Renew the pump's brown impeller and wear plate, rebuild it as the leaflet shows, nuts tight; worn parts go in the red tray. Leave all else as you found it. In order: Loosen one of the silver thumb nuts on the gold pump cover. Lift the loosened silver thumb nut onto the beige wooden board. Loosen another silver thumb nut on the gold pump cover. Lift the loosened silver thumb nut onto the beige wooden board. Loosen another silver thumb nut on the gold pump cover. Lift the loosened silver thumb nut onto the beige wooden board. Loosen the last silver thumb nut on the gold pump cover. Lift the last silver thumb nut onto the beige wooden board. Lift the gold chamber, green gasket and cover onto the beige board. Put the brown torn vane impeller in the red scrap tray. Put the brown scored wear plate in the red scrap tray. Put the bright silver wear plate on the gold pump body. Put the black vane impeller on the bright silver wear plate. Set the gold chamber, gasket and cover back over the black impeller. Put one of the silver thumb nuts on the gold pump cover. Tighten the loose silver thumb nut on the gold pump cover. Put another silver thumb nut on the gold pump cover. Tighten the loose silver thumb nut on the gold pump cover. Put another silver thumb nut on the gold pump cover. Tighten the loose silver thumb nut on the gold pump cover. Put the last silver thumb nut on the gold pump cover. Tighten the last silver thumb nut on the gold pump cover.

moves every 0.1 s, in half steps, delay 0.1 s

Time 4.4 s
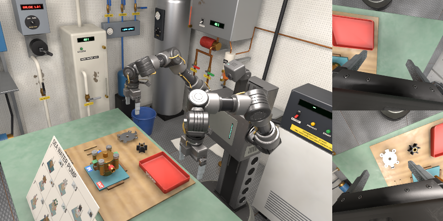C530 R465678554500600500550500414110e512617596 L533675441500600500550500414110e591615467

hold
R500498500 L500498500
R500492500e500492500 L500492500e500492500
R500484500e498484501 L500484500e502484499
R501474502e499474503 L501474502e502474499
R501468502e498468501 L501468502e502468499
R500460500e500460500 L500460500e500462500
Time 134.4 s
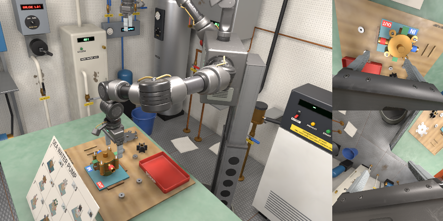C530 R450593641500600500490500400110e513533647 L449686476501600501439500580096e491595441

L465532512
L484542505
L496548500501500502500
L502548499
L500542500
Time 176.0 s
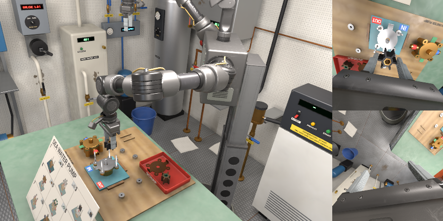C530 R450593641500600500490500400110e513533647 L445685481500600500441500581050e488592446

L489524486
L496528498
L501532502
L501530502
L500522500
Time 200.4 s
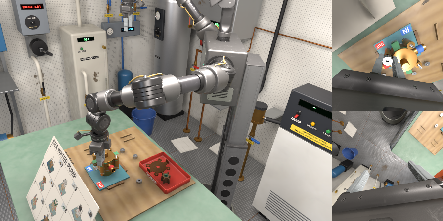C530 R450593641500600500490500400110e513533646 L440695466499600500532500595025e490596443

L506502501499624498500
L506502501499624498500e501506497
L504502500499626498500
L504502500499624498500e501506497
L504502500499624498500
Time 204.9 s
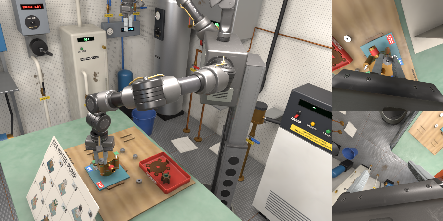C530 R450593641500600500490500400110e513533646 L441695465500600500403500524025e490596443

L502500503500630500500e500504500
L504500502500630500500
L504500502500630500500e502504496
L504500502500630500500
L504500502500630500500e501504497
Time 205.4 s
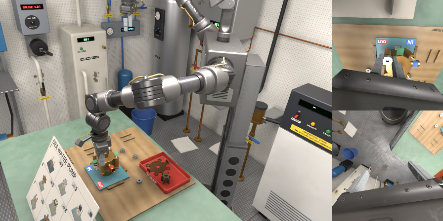C530 R450593641500600500490500400110e513533646 L440695465500600500480500598025e490596443

L504500502500630500500
L504500502500632500500e502504496
L504500502500632500500
L504500502500630500500e502504496
L504500502500630500500
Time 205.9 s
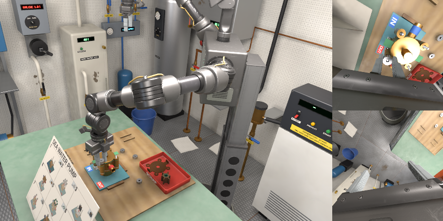C530 R450593641500600500490500400110e513533646 L441695466500600500580500561025e490596443

L503500501500630500500e500504500
L503500501500630500500
L503500501500628500500
L503500501500622500500
L503500501500580500500
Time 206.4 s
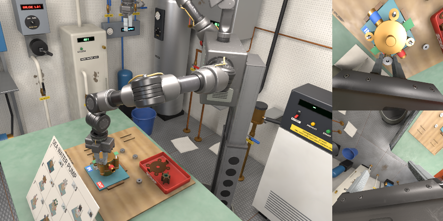C530 R450593641500600500490500400110e513533646 L441695466500600500590500456025e489595444

L503500501500534500500
hold
hold
L503500501500450500510
L503500501500400500506
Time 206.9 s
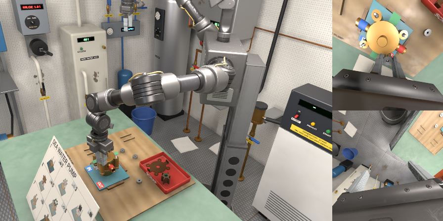C530 R450593641500600500490500400110e513533646 L441695466500600500587500451026e489594444

L503500501500370500500
L500500500500368500500
L498500501500372500500
L500500500500372500500
L500500500500372500500e504514495
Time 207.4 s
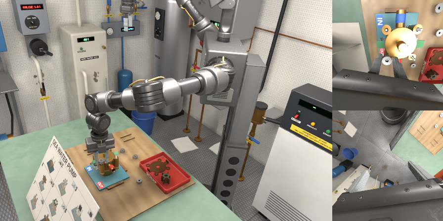C530 R450593641500600500490500400110e513533646 L441695466501600500582499557031e491600442

L500500500500370500500
L500500500498370501500
L502500499498370501500
L500498500500372500500e500506496
L500500500500370500500e501498502
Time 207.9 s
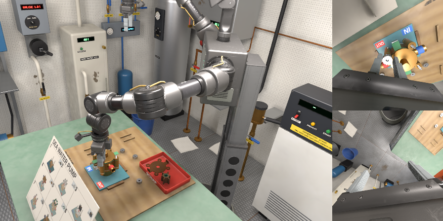C530 R450593641500600500490500400110e513533646 L441695466500600500484500599031e492604441

L498500501500370500500
L501500502500370500500e500498500
L501500502500370500500
L500498500500372500500e500498500
L502500499500372500500e500496500
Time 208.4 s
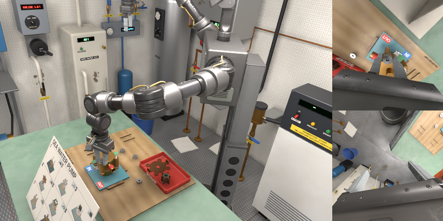C530 R450593641500600500490500400110e513533647 L441696466500600500404500528031e491604441

L500498500500370500500
L501500502500368500500e498496501
L502500499500372500500
L500498500500372500500e498494501
L502500499500372500500
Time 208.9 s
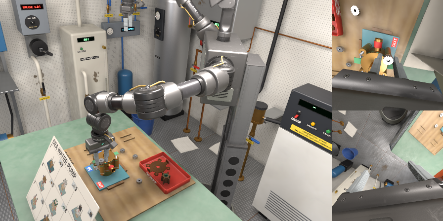C530 R450593641500600500490500400110e513533647 L441695466500600500433500426031e491604441

L498500501500370500500e497498502
L500502500500386500469e497496502
L498498501500470500500
L501498502500564500500
L501498502500618500500
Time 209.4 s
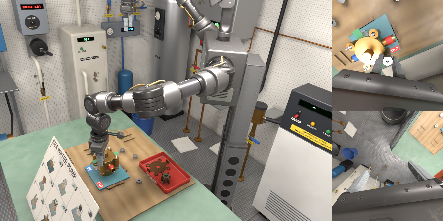C530 R450593641500600500490500400110e513533647 L441696465500600499476499403025e491602441

L501498502500630500500e498480504
L501498502500632500500
L502498503500632500500
L502498503500628500500e495480508
L502498503500630500500
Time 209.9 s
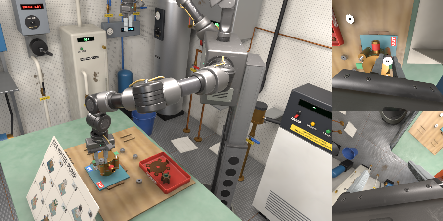C530 R450593640500600500490500400110e513533647 L441696465499600500402499479025e490598442

L502498503500630500500e498490504
L502498503500630500500
L502498503500630500500e500502500
L504498502500630500500
L504498502500628500500e500504500
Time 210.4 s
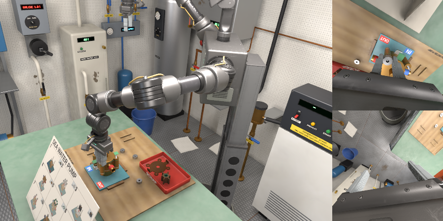C530 R450593641500600500490500400110e513533647 L441696465500600501439499580025e490596443

L504498502500630500500
L504498502500630500500e500504500
L504498502500630500500
L504498502500628500500e500504500
L504498502498630501500
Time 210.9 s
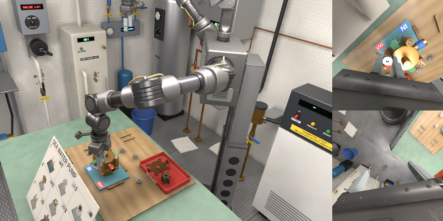C530 R450593641500600500490500400110e513533646 L441696466500600501546499589025e490596443

L504498502498628501500e502504496
L504498502500630500500
L503498501500630500500e500502500
L503498501500630500500
L503498501500630500500
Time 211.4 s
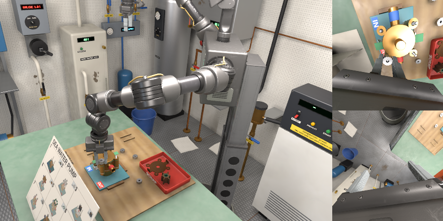C530 R450593641500600500490500400110e513533646 L441696466500600500600500497025e490596444

L503498501500620500500
L503498501500580500500
L503498501500534500500
hold
hold
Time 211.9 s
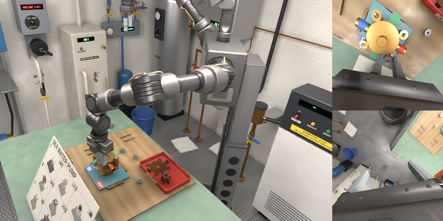C530 R450593641500600500490500400110e513533646 L441696466500600500582500443025e489594445

L503498501500450500510
L503498501500400500505
L503498501500372500500
L501500502500366500500
L500500500500370500500
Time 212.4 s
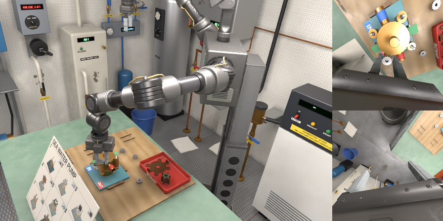C530 R450593641500600500490500400110e513533646 L441695466500600500599500517030e490598443

L500500500500372500500
L499500498500370500500
L500500500500370500500e503512498
L500500500500368500500
L501498502500370500500
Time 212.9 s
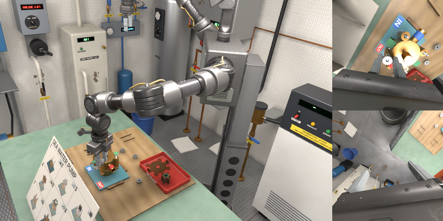C530 R450593641500600500490500400110e513533646 L441696466500600501528499596030e491602441

L501500502500370500500
L500500500500372500500e501502497
L500500500500372500500
L500500500500370500500e498492501
L502500499500370500500
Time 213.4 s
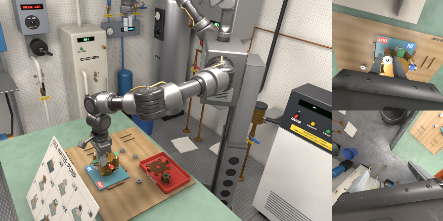C530 R450593641500600500490500400110e513533646 L441696466500600500425499567030e492604441

L500498500500372500500e498496501
L502500499499370498500e495498503
L498498501500370500500
L500500500500372500500e500502500
L500500500500370500500
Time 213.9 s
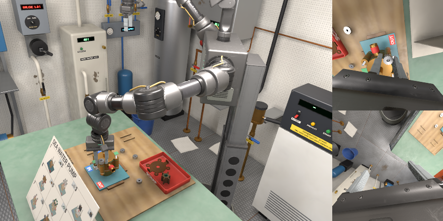C530 R450593641500600500490500400110e513533647 L441696466500600500407500462030e492604441

L500500500500370500500e497496502
L503500501500370500500e498494501
L503498501500372500500e497494499
L501500502500386500470e496496500
L500500500500470500500
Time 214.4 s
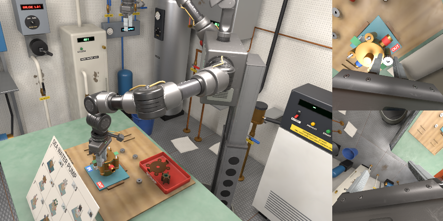C530 R450593641500600500490500400110e513533647 L441696466500600499491499400030e491603441

L500500500500562500500
L499500503502616499500
L499500503502630499500e496482505
L499500503500632500500
L500500504500630500500
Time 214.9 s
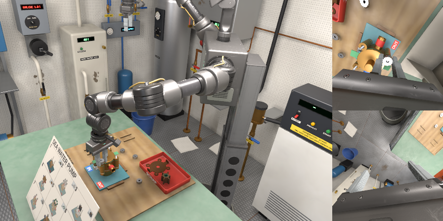C530 R450593641500600500490500400110e513533647 L441696465500600499421500439025e490600442

L500500504500632500500e495476508
L500500504500632500500
L503500505500630500500e498492504
L503500505500630500500
L503500505502630499500e502502496
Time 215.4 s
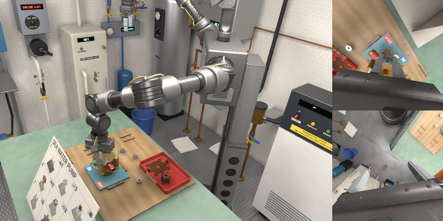C530 R450593641500600500490500400110e513533647 L440696465499600500411500545025e490596443

L503500505502630499500
L505500504500630500500e500504500
L505500504500630500500
L505500504500630500500e500504500
L507500503499630498500
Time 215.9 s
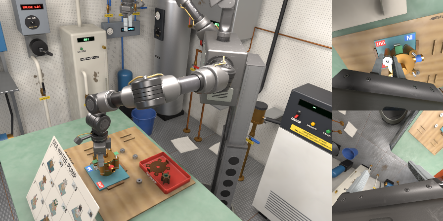C530 R450593641500600500490500400110e513533647 L440696465499600500501500600025e490596443

L507500503499632498500e500504500
L506500501499630498500
L506500501499630498500e498506501
L504500500499630498500
L504500500499630498500e498504501
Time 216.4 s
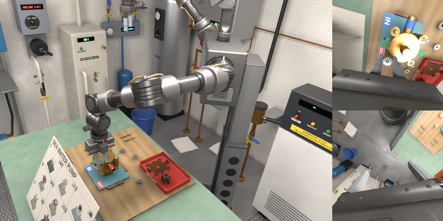C530 R450593641500600500490500400110e513533647 L440696466500600500591500541025e489596443

L504500500500630500500
L504500500500630500500
L502500499500622500500
L502500499500580500500
L502498499500532500500
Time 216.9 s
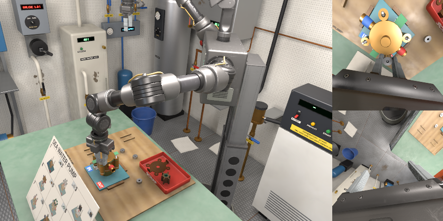C530 R450593641500600500490500400110e513533647 L441696466500600500584500445025e489594444

hold
hold
hold
L502498499500450500510
L502498499500400500506
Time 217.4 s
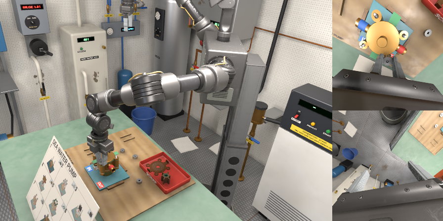C530 R450593641500600500490500400110e513533647 L441696466500600500588500452025e489595444

L502498499500372500500
L500500500500370500500
L501500502500370500500
L500500500500372500500
L500500500500370500500
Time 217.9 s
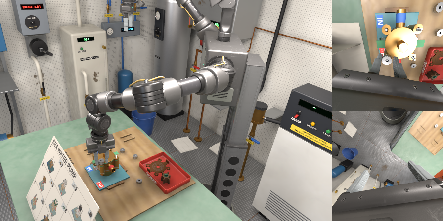C530 R450593641500600500490500400110e513533647 L441696466500600500582500558031e491600442

L500500500500372500500e502512496
Re503498501 L500500500500370500500
L501500502500370500500
L501500502500370500500
L500500500500372500500e500500500
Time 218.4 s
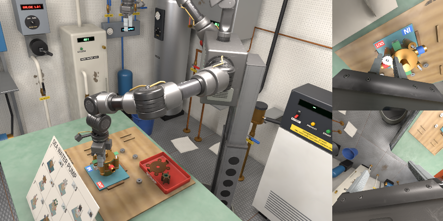C530 R450593641500600500490500400110e513533647 L441696466500600500484500599031e492604441

Re500500500 L499500498500370500500
L500500500500370500500e496494500
L501500502500370500500
L499498503500372500500e501498502
L500500500500370500500e497494502
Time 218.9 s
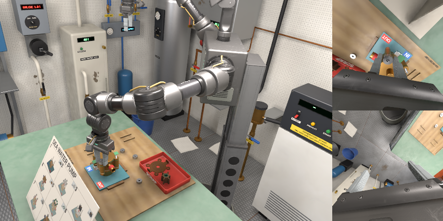C530 R450593641500600500490500400110e513533647 L441696466499600500404499528031e492604441

L502500499500370500500
L500498500500370500500e501496502
L502500499500370500500
L498498501500370500500e497498502
L500500500500370500500e499498503
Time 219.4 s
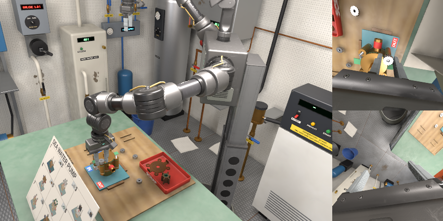C530 R450593641500600500490500400110e513533647 L441696466500600499433499426031e491604441

L500500500500370500500e499496503
L501500502500388500470e499496503
L503500501500470500500
L500498500500562500500
L501498502502618499500e498482504
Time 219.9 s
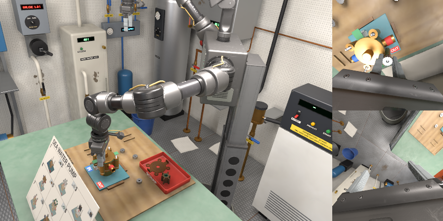C530 R450593641500600500490500400110e513533646 L441696465500600499476499403025e491603441

L501498502502628499500
L501498502500630500500
L502498503500630500500e495478508
L502498503500630500500
L502498503500628500500
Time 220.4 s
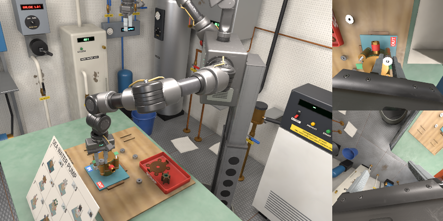C530 R450593640500600500490500400110e513533646 L441696465499600500402499480024e490598443

L502498503500630500500e498494504
L502498503500630500500
L503498505500630500500e500502500
L503498505500630500500
L505498504500630500500e500504500
